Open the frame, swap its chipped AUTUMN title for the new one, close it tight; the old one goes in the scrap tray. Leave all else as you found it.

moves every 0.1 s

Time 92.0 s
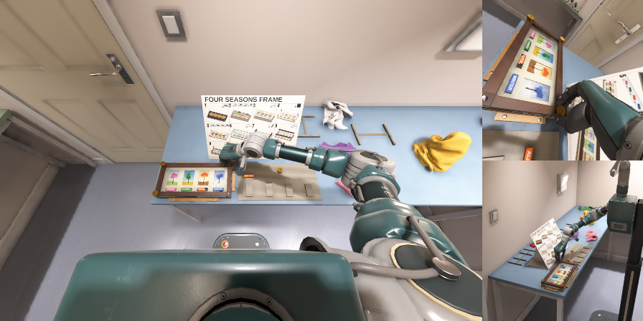C562 R486665336500600500404500529015t516533623i524562625m507565625r490541558l479541552e581597295 E500562

R501501499500461500500r500501498l500501499
R501501499500460499500
R501500500499459499500
R501501500499457499500t501520493r499502499
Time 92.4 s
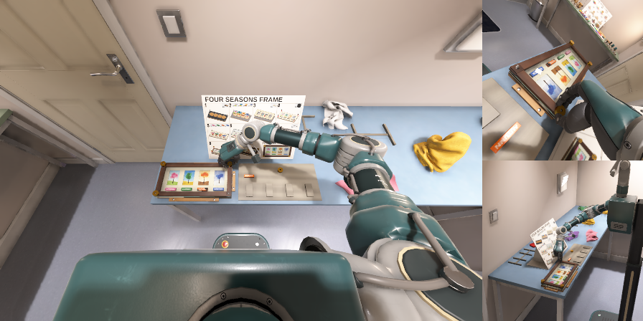C562 R487664336500600501405500470015t516533623i524562625m507565625r490542556l478541551e575591303 E500562

R501501500500453499500
R501501501500449499500
R501501501499448499500e449492520
R501501501500448498500
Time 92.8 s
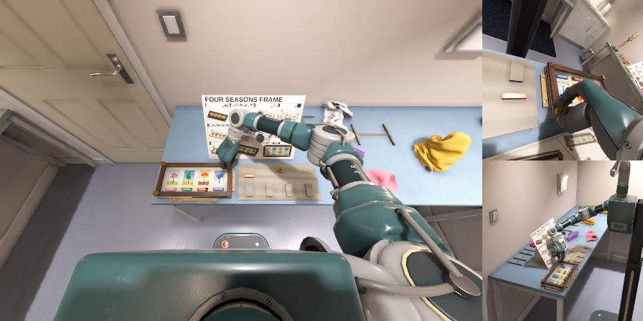C562 R487664337499600500451500413015t515533623i524562625m507565625r490543556l478542551e557589311 E500562

R500501501500448498500
R500501501500448498500
R500501501501448498500t501519493i498491497e453489506
R500501501501454498500
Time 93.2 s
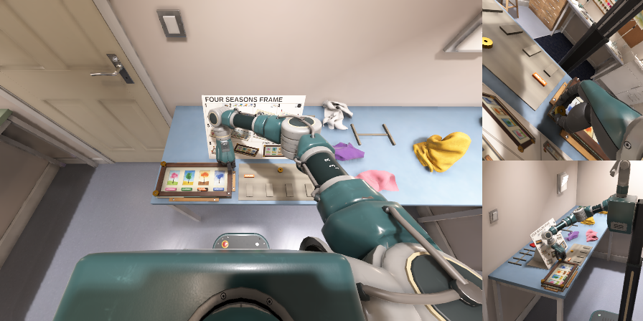C562 R486664337499600500525500403015t515533624i524562625m507565625r490543556l478542551e537585315 E500562

R500501501501466498500e476498499
R500501501501479498500
R500501501501491499500t502520492i498490497m499488495
hold
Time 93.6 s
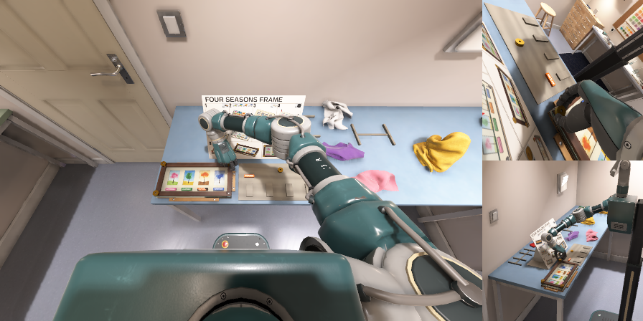C562 R486664337499600500550500413015t515533623i524562625m507565625r490543556l478542551e531585315 E500562

hold
R501501500t501511496i499494498m500493497
R501501499501502499500t500501500i500499500m500499500
R501501499501504499500t500499500i500501500m500501500
R500501500501508500500t500499500i500502500m500502500
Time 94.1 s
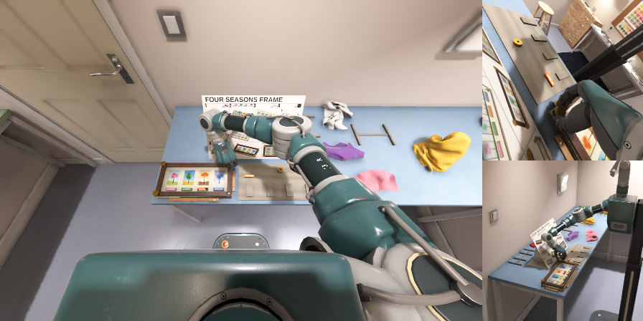C562 R486664337500600500548500412018t515531624i524562625m506566625r490543556l478542551e531585315 E500562

R500501499500518500500t500499500i500503500m500502500
R501500499500529500500t500498500i500503500m500502500
R501500498500540500500t500497500i500503500m500503500
R501500498501548500500
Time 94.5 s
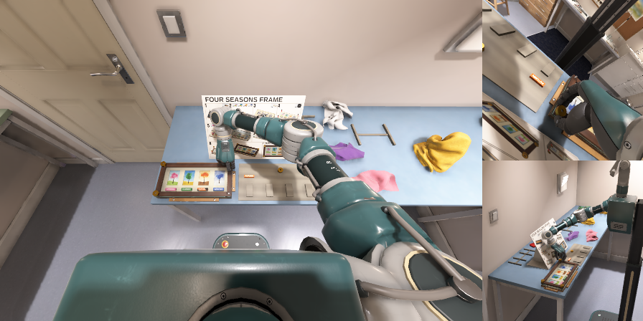C562 R487665337501600500499500400024t514529624i524566625m507569625r490543556l478542551e538588314 E500562

R500500497501552501500
R498500497500552502500e549512487
R497500497500552502500
R494499497500553501500i499504501
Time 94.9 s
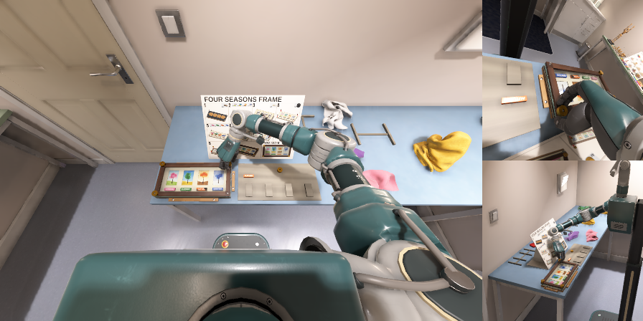C562 R486664336500600500429500430026t514528624i524566625m507571625r490543556l478542551e559593308 E500562

R497499498500553500500e546507478
R499500497501551501500t501499500i500501500m500499500r500499501l500500501
R499499497501546502500t501498500m500498500r500498503l500500503
R498499497501541501500i500501500r500497504l500499503
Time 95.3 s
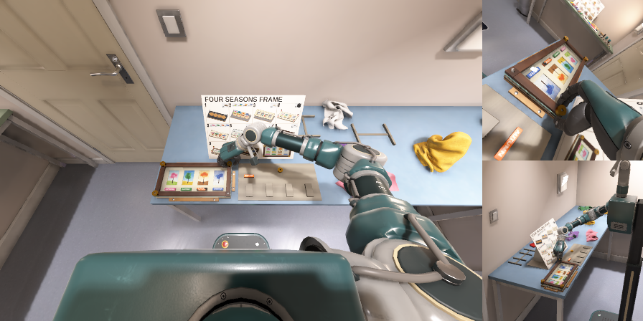C562 R486664336500600500400500496027t515527624i523567625m507570625r490542558l478541553e576595299 E500562

R498500498500539501500r501497503l500500503e516510481
R497500498500540501500r500499503l500500502
R498500498500540500500r500500502
R497499499501544500500
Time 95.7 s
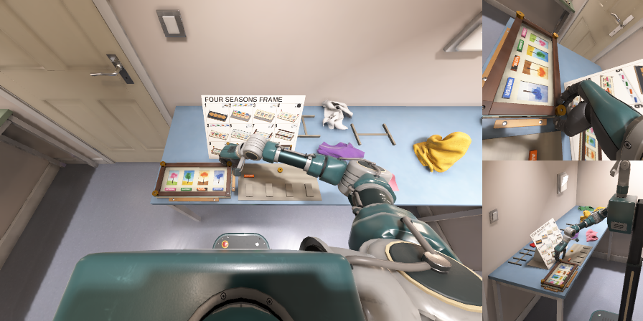C562 R486664335500600499415500553028t515526624i523568625m507569625r490540561l478541556e580602291 E500562

R497499500501549500500m500499500r500501501l501499501
R498499500501552500500r500501501
R498500500501553500500r500500502
R498500501500553500500t500499500r500500502l500500501e453532478
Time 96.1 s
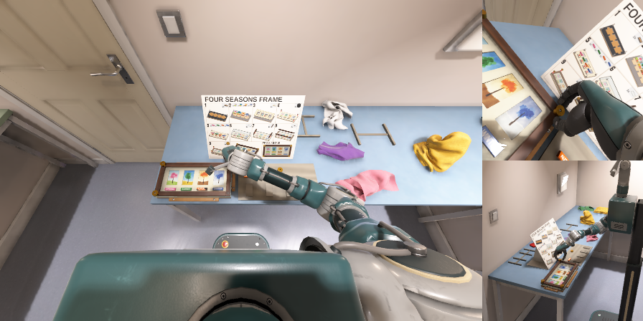C562 R485664336499600500476500597027t515526624i523568625m507568625r490540563l478540557e570618277 E500562

R498500501500553500500t500499501r500500502l500500502
R498501500500544499500i500501500r500500502e453517491
R499501499500531499500r500500502
R500500499500517499500l500499501
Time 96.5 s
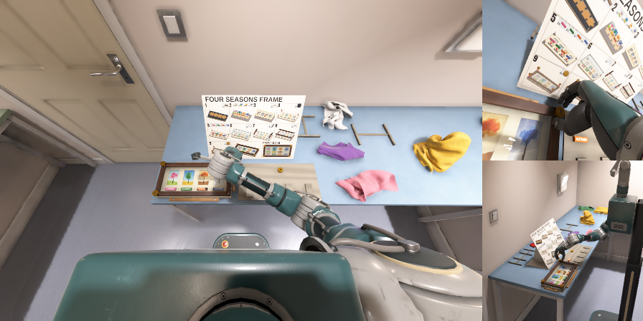C562 R485664336499600501532500595029t515525624i523569625m507568625r490540565l478540558e552626272 E500562

Rr500500501
R499500499500501499500l501499501
hold
Rt500502500
Rt500505500i500496500m500496500
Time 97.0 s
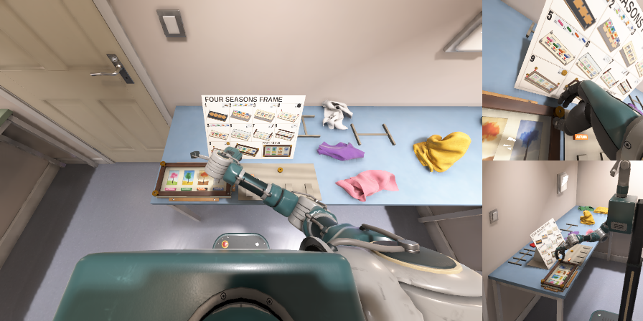C562 R485664336500600501535500594028t515525625i523569625m507568625r490540566l479539560e549627272 E500562

R499500499500499500500
R499500499500497500500m500496500
R499500499500494499500i500501500m499500500
R499500499500486499500t500509497i500498499m500497498r500500499l500500499
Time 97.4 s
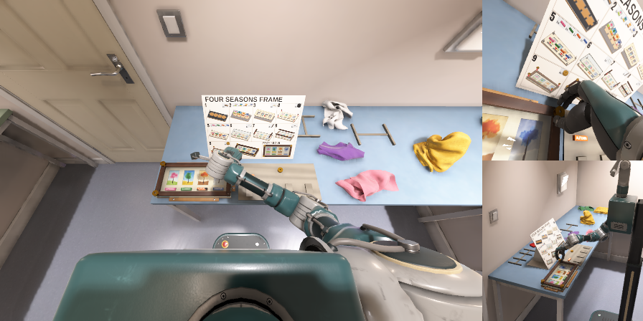C562 R485664336500600501530499595021t515529625i523565625m506565625r490540566l479539560e551626272 E500562

R500499498500475500500t501519494i499493498m500493497r500500497l500500497
R501499498500463500500t502524491i499489497m500489496e541485509
R501499499500453499500i499492498r500500497l501500497
R501499498500449499500i499491498m499488496r500500497l501501498
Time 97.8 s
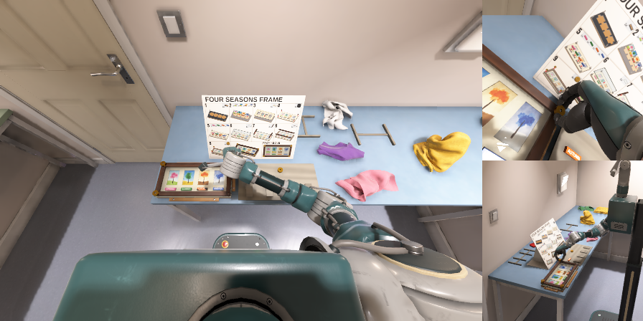C562 R485665336500600500488500599015t517533623i523563624m507564624r490540563l479539557e566621276 E500562

R500499498500448500500t499521492l501501498e543465525
R500500498500449500500i499490497m499488495r500500497l500500498
R501500498500451500500t499518493i499491497m500489495l500500498
R501500498499454500500t499515495i499494498m500492497r500501497l500500498
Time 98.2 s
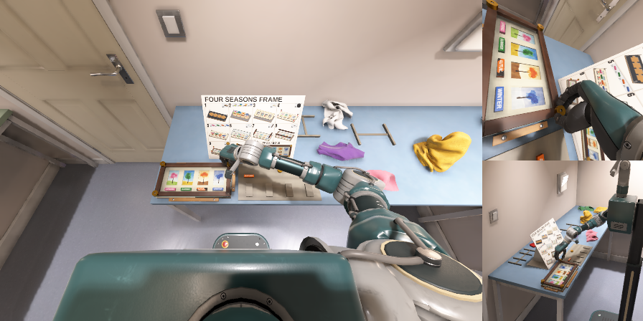C562 R485664336501600501417500556015t517534623i524563625m506564625r490540560l479540554e579605288 E500562

R502500498499458500500t499513496i499495498l500501498
R502501499499460500500t499511497i499496499r500501498l500501498
R501501499499458500500r500501498
R501501499500457499500l500501499
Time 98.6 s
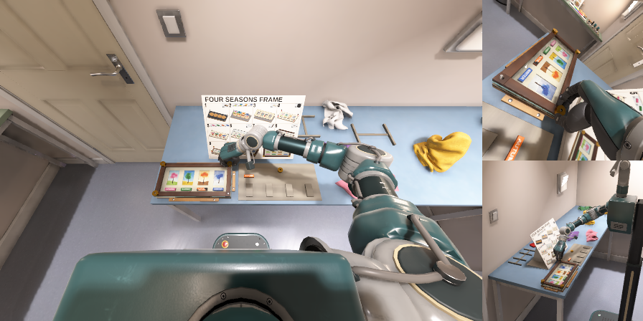C562 R486664336500600501400500497016t516533624i524564625m506565625r490541557l478541552e578594299 E500562

R501501500500454499500
R501501500499450499500t498510497r499501499
R501501500499448499500t498509497m500492497
R501501500500447499500r499501499
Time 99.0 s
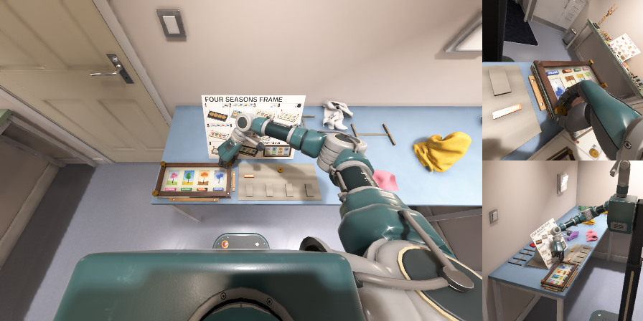C562 R486664336499600501427500432016t516533624i523563625m506565625r490542556l478542551e563592307 E500562

R501501500500447498500t499508497i499496499m501494498r500501500
R500501500500447498500t499509497m500492497
R500501501500447498500t500511496e448487511
R500501501500447498500t501516495i499494498m500490497
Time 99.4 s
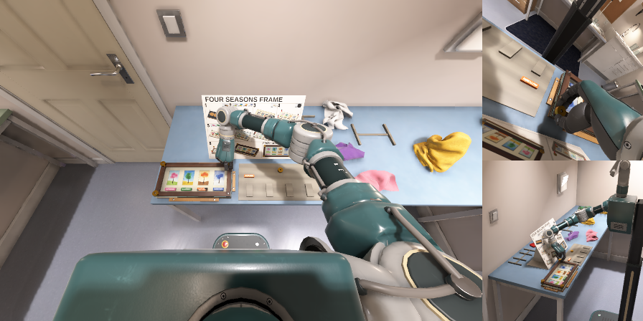C562 R486664337499600500497500400016t515532624i523563625m506564624r490543556l478542551e542588313 E500562

R500501500501453498500t501519494i499493498m500489496
R500501500501466498500t502520492i499492497m500488495
R500501500500480499500t501520493m500489496
R501501500500491499500t501518494i499494498
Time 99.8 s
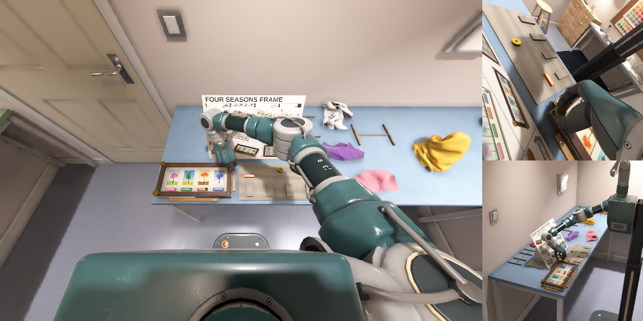C562 R486664337499600500548500412015t515533623i523562624m506564624r490543556l478542551e532586314 E500562

hold
R501501499t501517494m500490496
Rt501516495i500495499
Rt500509497i500497499m500495498
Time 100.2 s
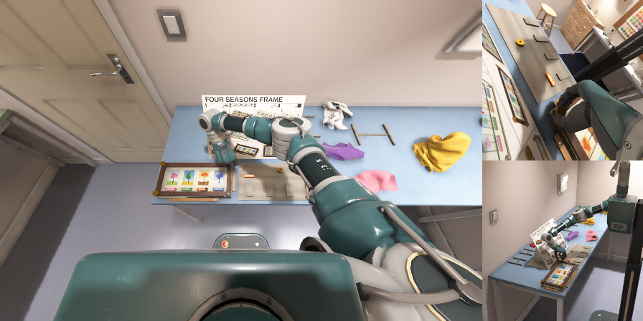C562 R486664337500600500550500413015t515533624i523562624m506564624r490543556l478542551e531585314 E500562

R500501499501503500500t500501500i500499500m500499500
R500501499501509500500t500499500i499501500m500501500
R501501499500519500500t500499500i499502500m500501500e507501500
R501501498500531500500t500498500i500502500m500502500
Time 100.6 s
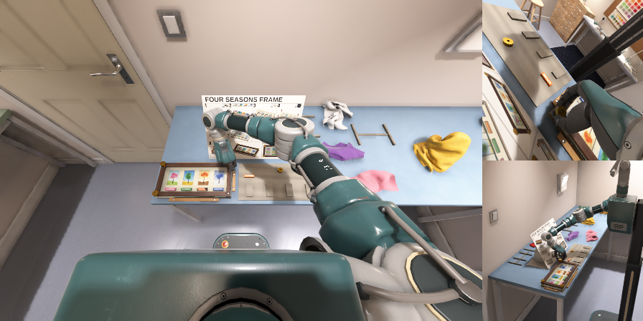C562 R486664337500600500532500405019t515530624i522564624m506566625r490543556l478542551e533586314 E500562

R500500498500543500500t500498500i500503500m500502500
R500500498500550501500m500502500
R500500498500553501500e547510492
R500499497500554501500m500501500
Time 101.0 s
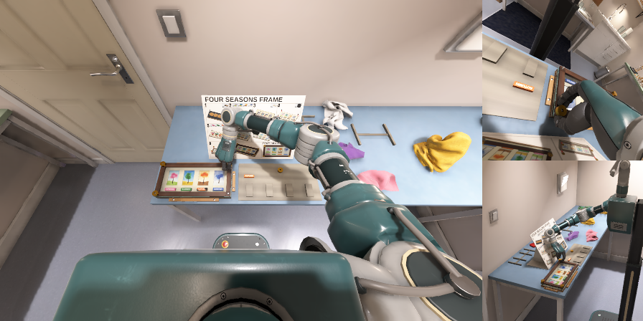C562 R486664336500600500459501409023t514529624i523566624m506569625r490543556l478542551e548590312 E500562

R500499497500554501500
R499499497500553501500
R498499498501553501500e546505479
R498499498501551501500t501499500m500499500
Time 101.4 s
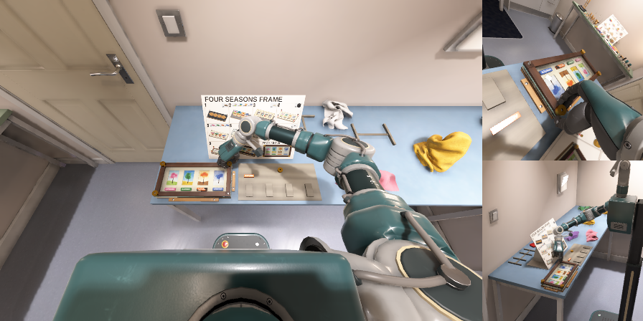C562 R486664336501600500406501466024t514529624i523566624m506569625r490543556l478542551e569594304 E500562

R498499497500546502500t501498500r500499502l500499501
R498499498500541501500t500498500m500498500e522507481
R498500498500539501500i500499500l500500501
R497499498501539501500t500499500m500499500r500500501l500500501
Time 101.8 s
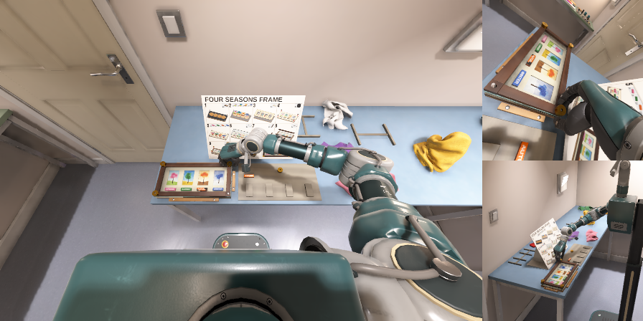C562 R486665336500600500404500527025t515527624i523566625m506568625r490542558l478541552e580596296 E500562

R497499498501540501500
R497499499500545501500
R498499500500549500500
R498499500500552500500l501500500
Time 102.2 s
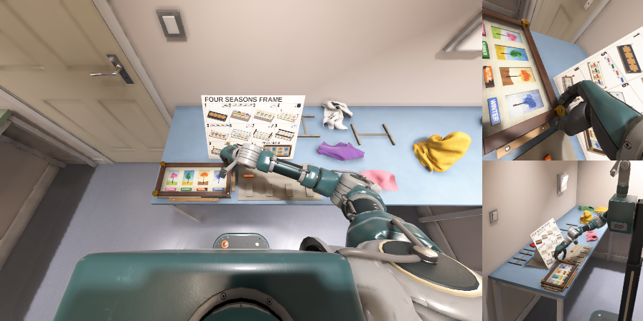C562 R485664336500600500443500582025t515526624i523566625m506567625r490542558l478541553e577609284 E500562

R498500500501554500500
R498500500501554500500i501501500m500501500r500500502l501499502e452532480
R498500500500553500500t500499500l501499504
R499500500499542499500i501502500
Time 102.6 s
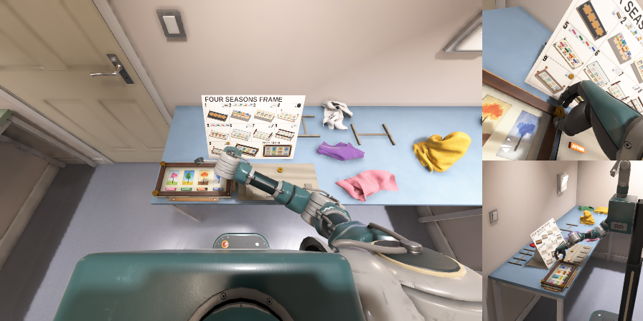C562 R485664336498600500517500599027t515526624i524567625m506568625r490542560l479540555e559624275 E500562

R499501499499528499500r500500502l500499504
R499501499500514499500i500502500
R499500498500505499500i500501501r500500502l500500502
Rr500500502l500500502
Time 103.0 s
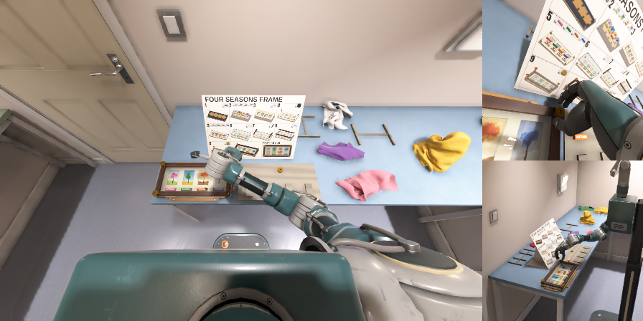C562 R485664336499600501535500594028t515525624i524569625m506568625r490542562l478539558e550626273 E500562

hold
Rt500501500i500498500m500499500r500498503
R498500499500499499500t500504501i500495500m500496501
Rt500504500m500496500
R499500499500497500500t500501500i500499500m501500500
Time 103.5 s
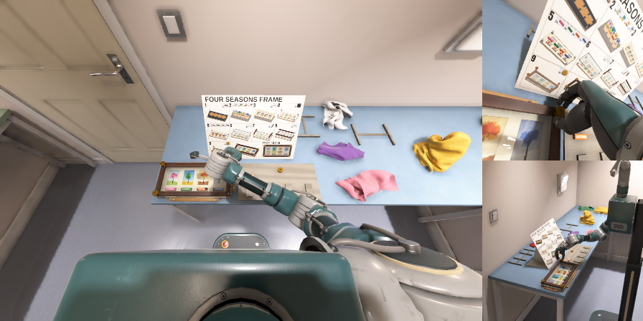C562 R485664336500600500534500594022t515528625i524565626m506565626r490540566l478539560e550626273 E500562

R500500499500493500500t501507498i499496499m500497499r500500499l501500499
R500500499500483500500t501515496i499492498m500492498r500500497l501500497e521493506
R499499499500472500500t502524492i498488496m499488495
R500499499500461500500t502523491i499489496m500489495r500500497l501500497
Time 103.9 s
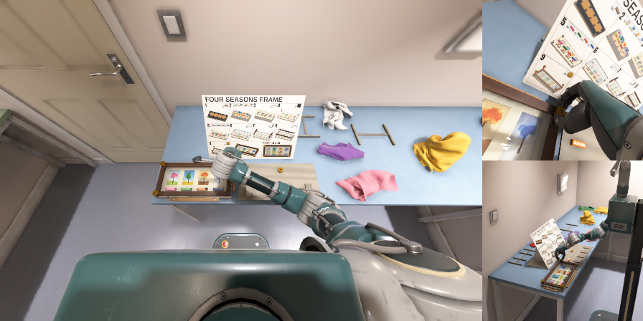C562 R485665336500600500510500600016t516531624i523562625m506563625r490540563l479539557e558624275 E500562

R500499498501452499500t501520493i499490497m500490496r500500497l501500497
R500499498501448499500t500517495i499492498m500492497e547468521
R500500498500447500500t499514496i499493498m500493498r500500497l500500498
R501500498499450500500t499510497i499495498m500495498r500501497l500500498
